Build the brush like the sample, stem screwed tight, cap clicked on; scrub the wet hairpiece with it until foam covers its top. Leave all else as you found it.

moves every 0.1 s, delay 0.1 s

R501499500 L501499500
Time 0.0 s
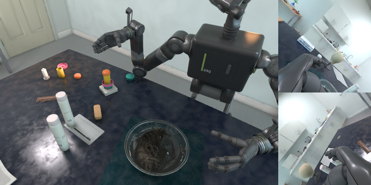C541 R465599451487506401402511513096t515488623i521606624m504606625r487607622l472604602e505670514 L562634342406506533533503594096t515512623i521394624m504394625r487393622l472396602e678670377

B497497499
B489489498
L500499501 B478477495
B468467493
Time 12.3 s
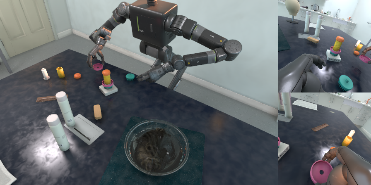C541 R435674526517594471414499450061t515509624i523585626m506585625r490543556l478542551e417665617 L509670493438561549564503577076t515499625i523408625m507407625r490460566l479461560e631629496

R556495484500485500500e512510460
R556495483500485500500e515510458
R556495483500485500500
R556496483500485499500
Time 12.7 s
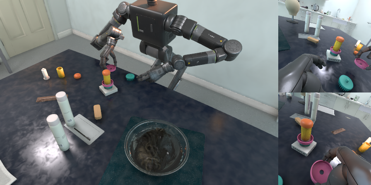C541 R458672519522594475426499433061t515509624i523585626m506585625r490543556l478542551e422669602 L509670493438561549564503577076t515499625i523408625m507407625r490460566l479461560e631629496

R554495484500485499500
R552495485500485499500
R545497487500487500500e518501468
R533502491500490500500e512500480
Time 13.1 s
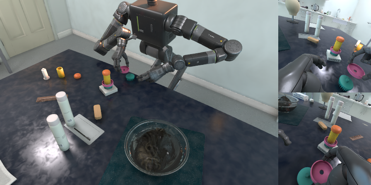C541 R479670513527594480441500420061t515509624i523585626m506585625r490543556l478542551e431672585 L509670493438561549564503577076t515499625i523408625m507407625r490460566l479461560e631629496

R521506494500492500500
R509510498500494499500
R502510500
hold
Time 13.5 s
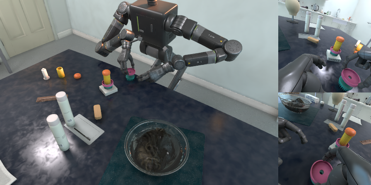C541 R487673511529594483449500414061t515509624i523585626m506585625r490543556l478542551e434672580 L509670493438561549564503577076t515499625i523408625m507407625r490460566l479461560e631629496

hold
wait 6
R499501501
R499503500
R499505500
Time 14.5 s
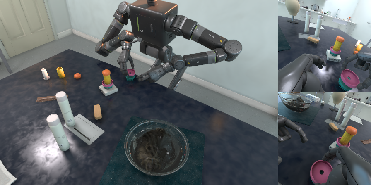C541 R487674511529594483449500414061t515509624i523585626m506585625r490543556l478542551e434673582 L509670493438561549564503577076t515499625i523408625m507407625r490460566l479461560e631629496

R499506500
R499506501
R499506501
R499505501
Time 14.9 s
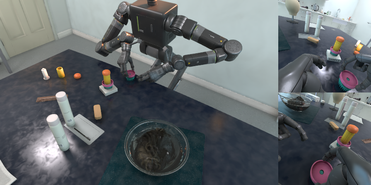C541 R487677510529594483449500414061t515509624i523585626m506585625r490543556l478542551e434673584 L509670493438561549564503577076t515499625i523408625m507407625r490460566l479461560e631629496

R500505501
R500505501
R500505500
hold
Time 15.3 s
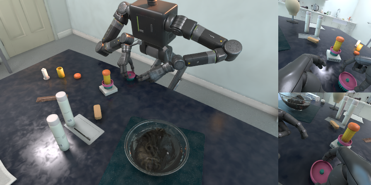C541 R487679511529594483449500414061t515509624i523585626m506585625r490543556l478542551e434674586 L509670493438561549564503577076t515499625i523408625m507407625r490460566l479461560e631629496

R499499501
R499499501
hold
hold
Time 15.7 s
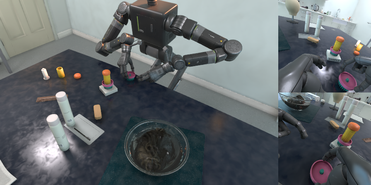C541 R487679511529594483449500414061t515509625i523585626m506585625r490543556l478542551e434674586 L509670493438561549564503577076t515499625i523408625m507407625r490460566l479461560e631629496

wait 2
R500500500500499500500t500510500i500495500m500494500
R500500500500498500500t500503500i500499500m500498500
Rt500499500i500501500m500501500
R499498500500498500500t500499500i500502500m500502500
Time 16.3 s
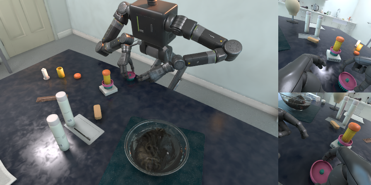C541 R487679510529594483450500413062t515508625i524585626m506585626r490543556l478542551e433674586 L509670493438561549564503577076t515499625i523408625m507407625r490460566l479461560e631629496

R499492500t500499500i500502500m500502500
R497484500t500502500i500499500m500498500r500497510l501498509
R488479501500498501500t500508500i500496500m500495500r500497509l501498508
R476479501500497502500t500514499i499493500m500493499r500499504l501499503
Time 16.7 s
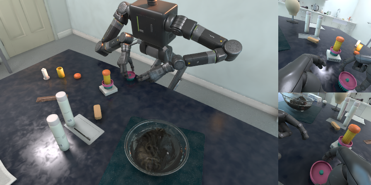C541 R487677510530594484452500412065t515507625i524587626m506587626r490542558l478541553e433673584 L509670493438561549564503577076t515499625i523408625m507407625r490460566l479461560e631629496

R459485501501497502500t499501500i500499500m500498500r500500503l500500502
R448491501502497503500t499501500i500496500m500495500
R441495501502496504500t500501500i500495500m500495500
R440495500502496504500i500495500
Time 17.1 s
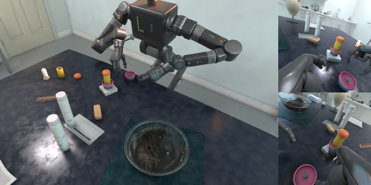C541 R473671511527595486455500411053t515514624i523582626m506581625r490540565l479539559e424668588 L509670493438561549564503577076t515499625i523408625m507407625r490460566l479461560e631629496

R440495500501496503500i500499500m500498500e473478529
R441494501501496504500t500508499i500496499m500496499r500500498l501500499e476477528
R441494501501496504500t500501500i500498500m500499500r500499500l501500500
R441494501502497504500t500499500i500499500r500500501
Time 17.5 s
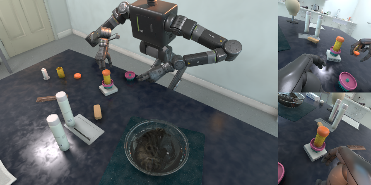C541 R449669511523597490461500408043t515519624i523577625m506576625r490540566l479539559e414659600 L509670493438561549564503577076t515499625i523408625m507407625r490460566l479461560e631629496

R440495501502497504500r500500501l500500501
R441495501501497504500m500501500
R441495501501496504500t500499500
R441495501501496504500
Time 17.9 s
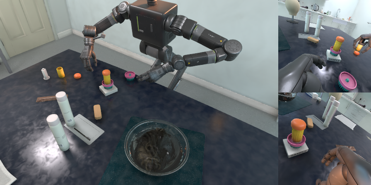C541 R426667511518598493465500406043t515518624i523576625m506576625r490540566l479539560e408652607 L509670493438561549564503577076t515499625i523408625m507407625r490460566l479461560e631629496

R441495501501496504500
R442495501501497505500
R442494501501497505500
R442494501501497505500
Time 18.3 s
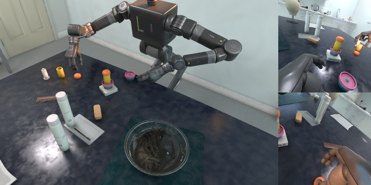C541 R402665511514599496470500405043t515518624i523576625m506576625r490540566l479539560e405646609 L509670493438561549564503577076t515499625i523408625m507407625r490460566l479461560e631629496

R442495501501496504500
R442495500501496504500
R442495500501496505500
R442494501500496505500
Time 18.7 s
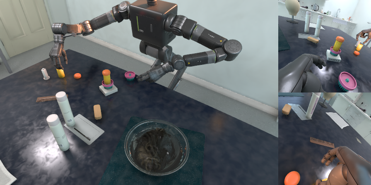C541 R379664512509600498475500403043t515518624i523576625m506576625r490540566l479539560e403641605 L509670493438561549564503577076t515499625i523408625m507407625r490460566l479461560e631629496

R445495502500497505500
R449495501501497504500
R457497501501497504500
R467499501
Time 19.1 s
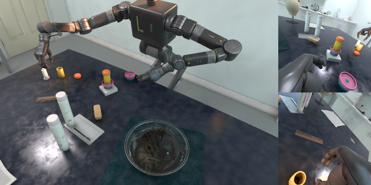C541 R357662512503600499480500402043t515518624i523576625m506576625r490540566l479539560e402634596 L509670493438561549564503577076t515499625i523408625m507407625r490460566l479461560e631629496

R481504501500499503500
R492507501500499502500
R499507501
hold
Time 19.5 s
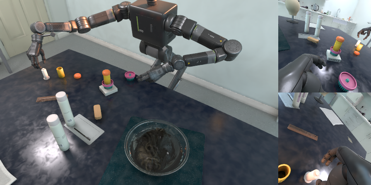C541 R347663512500600500482500402043t515518624i523576625m506576625r490540566l479539560e402630590 L509670493438561549564503577076t515499625i523408625m507407625r490460566l479461560e631629496

hold
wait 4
R501498501
R502498501
hold
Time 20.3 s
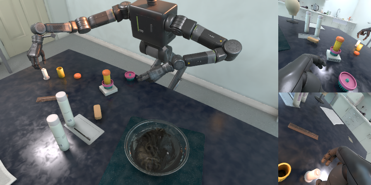C541 R347664512500600500482500402043t515518624i523576625m506576625r490540566l479539560e402630590 L509670493438561549564503577076t515499625i523408625m507407625r490460566l479461560e631629496

hold
R500499501
hold
R500502501t500503500i500498500m500499500
R500509501t500509499i500495499m500496499r500500498l500500499
R500517501500501500500t500503500i500498500m500498500r500500499l500499500
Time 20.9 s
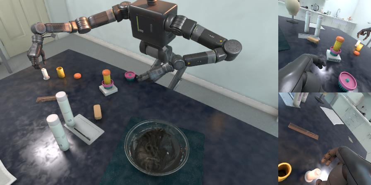C541 R347665512500600500482500402043t515518624i523575625m506576625r490540566l479539560e402630590 L509670493438561549564503577076t515499625i523408625m507407625r490460566l479461560e631629496

R500523501t500498500i500501500m500500501r500500501
R500523501t500502501i500496501m500497501r500500501l500500501
R500519501t500509500i500490500m500490500
R501510501t500511500i500488500m500487500
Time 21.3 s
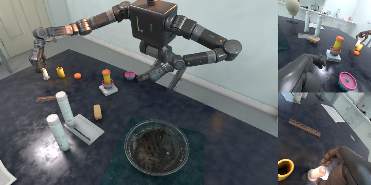C541 R347673512500600500482500402037t515521624i523573626m506574626r490540566l479539560e403634590 L509670493438561549564503577076t515499625i523408625m507407625r490460566l479461560e631629496

R501504501t500511500i500488500m500488500
Rt501503499i500497499m500499499
Rt502515495i499494497m499497497r500501498l501500498
Rt503525490i498490495m499492495r500500497l501500497
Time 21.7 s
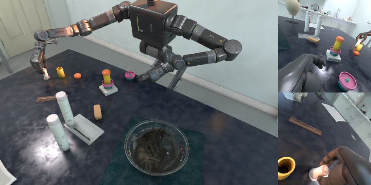C541 R347675512500600500482500402021t514527625i524563627m507563626r490540566l478539560e404635590 L509670493438561549564503577076t515499625i523408625m507407625r490460566l479461560e631629496

Rt504527490i498487495m499490495r500500497
Rt503526490i497484495m500488495r500500497l501500497
R501498501r500500497 L499499501
R501492501500497500500r500500497l501500498 L494502500
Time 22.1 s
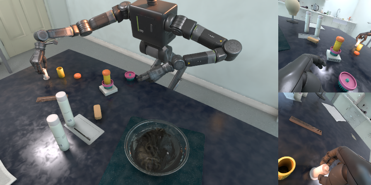C541 R347676512500600500482500402019t515530624i524565625m506564625r490540563l479539557e404635590 L509670493438561549564503577076t515499625i523408625m507407625r490460566l479461560e631629496

R501484500500494500500t503518494i498487496m500492497r500500497l500500498 L487505500
R505478497500490500500i498488496l500500498 L479509500e483541498
R511478495500488500500r500501497l500500498 L473512502e476556503
R519479492500484500500l500501498 L475516511e477557510
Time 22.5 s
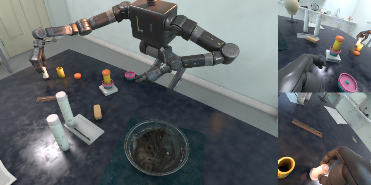C541 R348671512500600500489500401020t515530624i524565625m506564625r490540559l479539554e403633589 L504672493438562549564503577076t515499625i523408625m507407625r490460566l479461560e628636494

R524482490500482500500 L484519523e484546519
R529484487500480500500 L490519529e489540525
R530484487500479500500t502518494r499501499l500501499 L490516529e488537526
R531485487500479500500 L485512524e483535522
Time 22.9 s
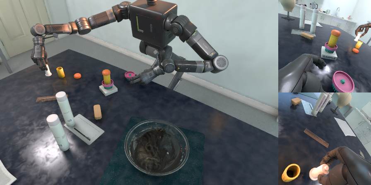C541 R356665508500600500512500401020t515530624i524565625m506564625r490541557l479540552e404630585 L496679500438561549564503577076t515499625i523408625m507407625r490460566l479461560e621656501

R530487488500480500500 L481510521e479533519
R532488489500480500500r500502499l500501499 L482507516e479527514
R533489491500479499500 L487505512e484520510
R534489492500479499500 L493502507e491511505
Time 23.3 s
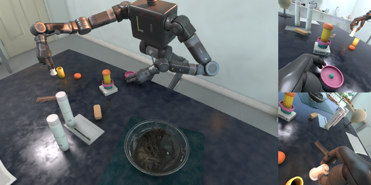C541 R368660503499600500539500408020t515530624i524565625m506564625r490542556l478541551e405627580 L490684508438561549564503577076t515499625i523408625m507407625r490460566l479461560e613669509

R534489493500479500500 L497500503e495505502
R534490493500480500500 L500499501e499500500
R534491494500480500500
R536492495500479500500
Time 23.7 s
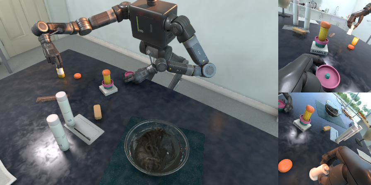C541 R381656500500600500564500423020t515530624i524565625m506564625r490543556l478542551e407627575 L487685510438561549564503577076t515499625i523408625m507407625r490460566l479461560e610672510

R536493497500480500500
R536494497500480499500
R536494497501479499500e507498489
R537495498501479500500
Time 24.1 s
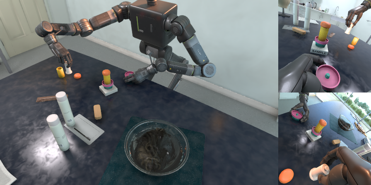C541 R395653497499600500582500443020t515530624i524565625m506564625r490543556l478542551e409628571 L488685510438561549564503577076t515499625i523408625m507407625r490460566l479461560e611672510

R538495499500479500500
R538496500500480500500e504499494
R538497501500480499500e501494496
R538497503500480500500i498487496e500491497
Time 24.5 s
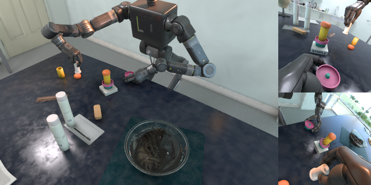C541 R410652496499600500595500469020t515530624i524565625m506564625r490543556l478542551e412628568 L488685510438561549564503577076t515499625i523408625m507407625r490460566l479461560e611672510

R539499503500479499500t502521493i498485496m500491497e501491496
R539498503500480499500t502524491i498484495m500490496e502489494
R539500504500480499500t502526490i498483494m499489495e503490493
R540499505500480500500e503489493
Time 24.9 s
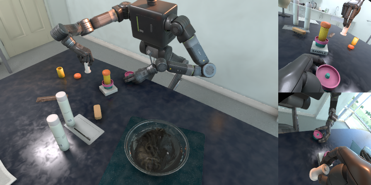C541 R425652497500600500600500497019t515530624i524564626m507564625r490543556l478542551e412624566 L488685510438561549564503577076t515499625i523408625m507407625r490460566l479461560e611672510

R542501506500479500500t503521493i497486495m500491496e505491491
R542502507500480500500t503519494i497488496m500492497e507495489
R543502507500479499500t504518494m500493497e508494489
R542503509500480499500e508495489
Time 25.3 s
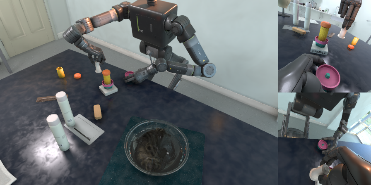C541 R441652499499600500597501525019t514530624i524564625m506564625r490543556l478542551e414620563 L488685510438561549564503577076t515499625i523408625m507407625r490460566l479461560e611672510

R543503509500480500500e510495486
R544504510500480500500m500493498e511493486
R545506511500479500500e512488485
R545507513500479499500t503519494e514489484
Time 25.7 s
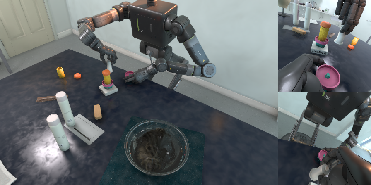C541 R458654502499600500586501550019t515529624i524564625m506563625r490543556l478542551e417618558 L488685510438561549564503577076t515499625i523408625m507407625r490460566l479461560e611672510

R545507514500479499500
R544507514500481499500
R542508513500482500500e520496482
R533508511500484500500e517491485
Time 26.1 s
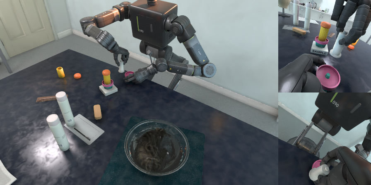C541 R476657507500600500569500573020t515529624i524564625m506563625r490543556l478542551e424616551 L488685510438561549564503577076t515499625i523408625m507407625r490460566l479461560e611672510

R525509509500486500500m500493497
R515512506500490499500t503521493i498487496
R506512503500493499500t503519494i498488496
R500509501
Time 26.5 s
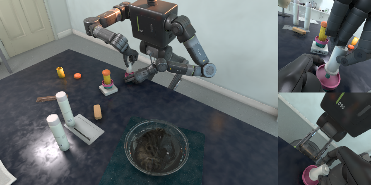C541 R487662510500600500553500585019t515529624i524564625m506563625r490543556l478542551e430615546 L488685510438561549564503577076t515499625i523408625m507407625r490460566l479461560e610672510

R500504501500498500500
R500500501
hold
hold
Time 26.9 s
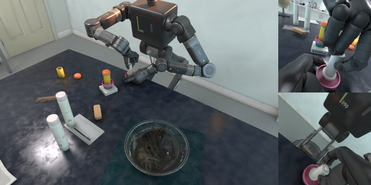C541 R487664510500600500550500586020t515529624i524564625m506563625r490543556l478542551e431617546 L488685510438561549564503577076t515499625i523408625m507407625r490460566l479461560e610672510

hold
hold
hold
R499499501
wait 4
R500502502
R501504502
R501506501
